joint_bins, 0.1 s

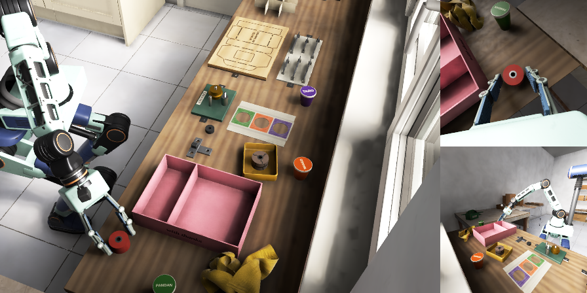R joints 62 28 -1 97 40 24 -56, 395 -557 750, 48 -38 -79, -63 -77 -1, 63. Torso joints 71. Base. Camera 672 -1063 1732, -3 65 -76, 100 6 2

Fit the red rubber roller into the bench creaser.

128 128 128 128 128 128 128 70 128 128 128 128
